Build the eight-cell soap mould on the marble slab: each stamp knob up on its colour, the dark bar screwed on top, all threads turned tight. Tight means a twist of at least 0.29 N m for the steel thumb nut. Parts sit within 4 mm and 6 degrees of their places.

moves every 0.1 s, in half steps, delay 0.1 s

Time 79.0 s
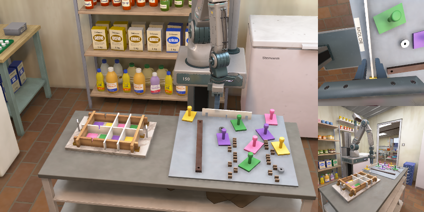C533 R558740617500600499481499402021e551597643

R500538500
R500542498
R500534498
R500520500
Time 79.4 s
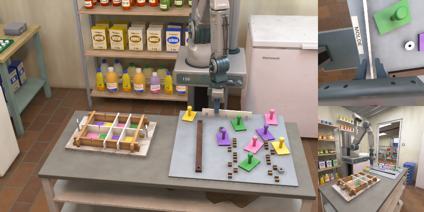C533 R558746617500600499481499402021e553601636

hold
hold
R498498500500500500479
hold
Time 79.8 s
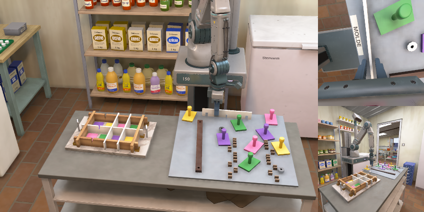C533 R558748617500600499481499402020e554603634

hold
hold
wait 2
R500482500
R498464500
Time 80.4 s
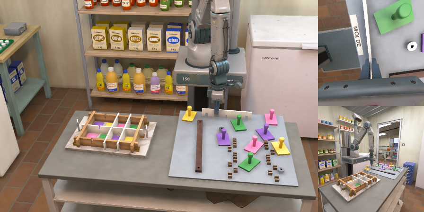C533 R558748617500600499481499402005e554603634

R490444500500502500500
R480434496500504500500
R462434495500506500500
R442440493500510500500
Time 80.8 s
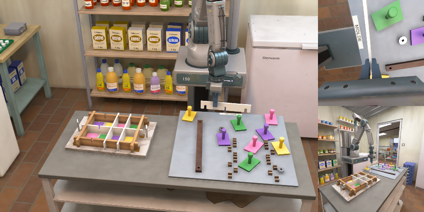C533 R555736617500600499479499402005e549595644

R420450490502518500500
R404456486502526500500
R386464482500536500500
R374470480500544500500
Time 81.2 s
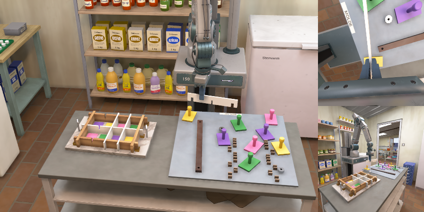C533 R538726614500600499465500406005e539590656

R366478481500550500500
R364486481500554500500
R364492481500560502500
R362496481500562502500
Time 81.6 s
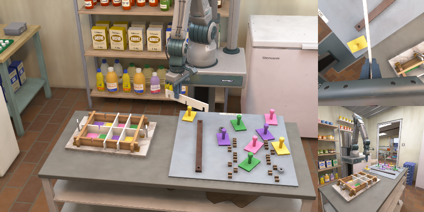C533 R510722610501600499433500426005e530590658

R362498481500562502500
R362500481500564500500
R364502481500562500500
R364504481500560502500e449540461
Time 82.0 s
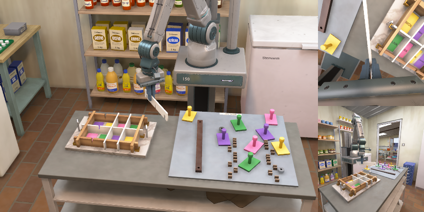C533 R481721606500600500407500463005e519596653

R364508481498556502500e447546459
R366512479498550502500
R368520481500544500500
R374526482500538500500
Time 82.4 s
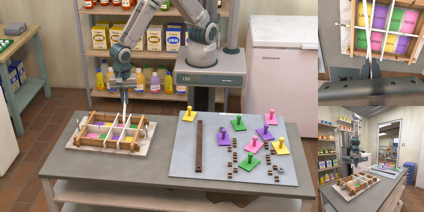C533 R453723602500600499400500501005e507605645

R394532484500526502500
R418536488498516502500
R450538493498510502500
R474536496
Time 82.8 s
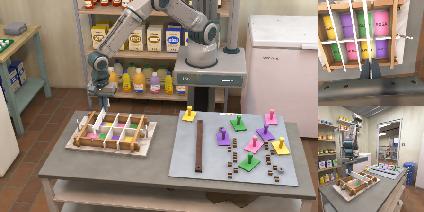C533 R432730599500600499402500518005e494619639

R490520498
R498506498
hold
hold
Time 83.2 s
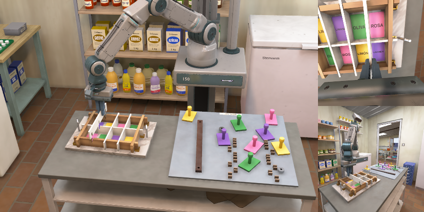C533 R430734599499600499402499519005e491623637

hold
R500500500
R500502500
R500506498
R500508498
R500508500
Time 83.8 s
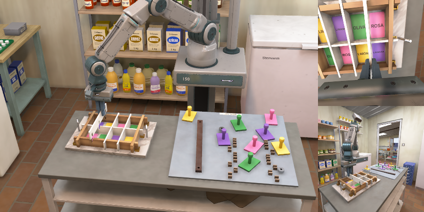C533 R430734599499600499402499519005e491624637

R500508500
R500510500
R500510500
R500510500
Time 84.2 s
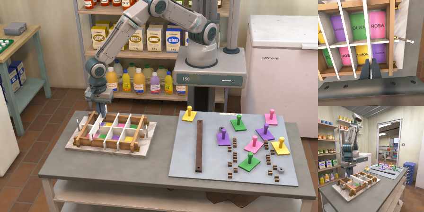C533 R430737599499600499402499519005e490625637

R500510500
R500512500
R500512500
R500510500
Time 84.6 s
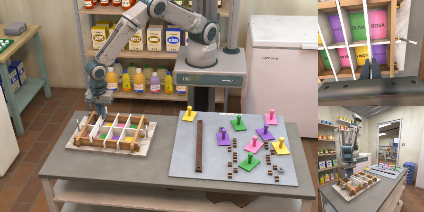C533 R430739599499600499402499519005e489626636

R500510500
R500510500
R502512500
R500510500
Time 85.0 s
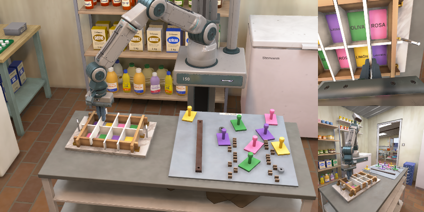C533 R430741599499600499402499519005e489627636

R500510500
R500510500
R500512500
R500512500
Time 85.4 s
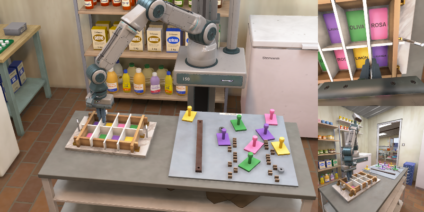C533 R430743599499600499402499519005e488629635

R500512500
R500510500
hold
hold
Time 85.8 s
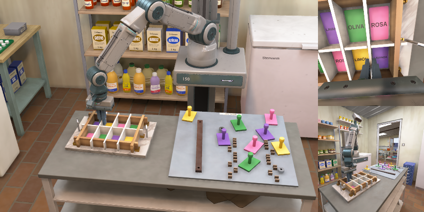C533 R430746599499600499402499519005e487630635

R500500500
hold
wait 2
R500500500500500500511
hold
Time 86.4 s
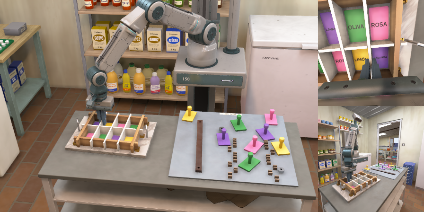C533 R430746599499600499402499519006e487630635

hold
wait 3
R502482500
R506462502
R520446504
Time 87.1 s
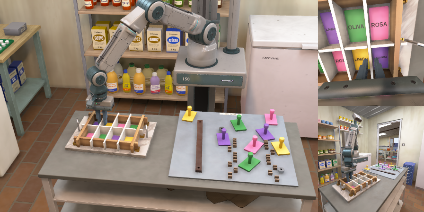C533 R430745599499600499402499519016e488629635

R540442509
R568450513500502500500
R590462518500504500500
R610480520500504498500
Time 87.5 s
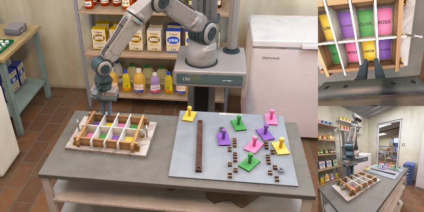C533 R438734600499600499402499520016e495618638

R622490524500506498520
R631496526502506500500
R633498525502508500500
R631498526500508498500
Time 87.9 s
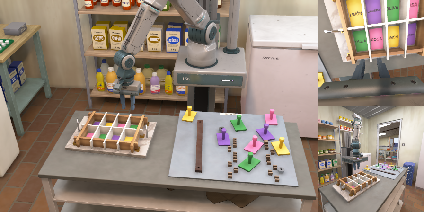C533 R463731605499600499403499524036e509606642

R631498526500508498500
R631498526500508498500
R631500526502508500500
R631500526502506500500
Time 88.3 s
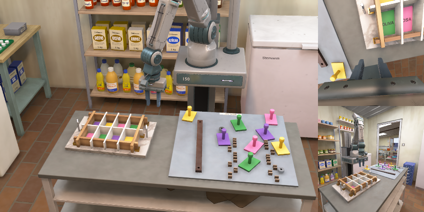C533 R490731610499600499404500529036e523598646

R628502524500504498500
R618506524500504498500
R600512520500504498500
R572518515
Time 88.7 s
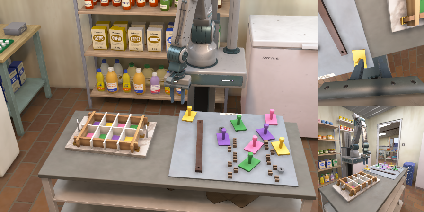C533 R516731616499600499406500533036e536593649

R544522509
R518516504
R506506500
R500500498500500500500
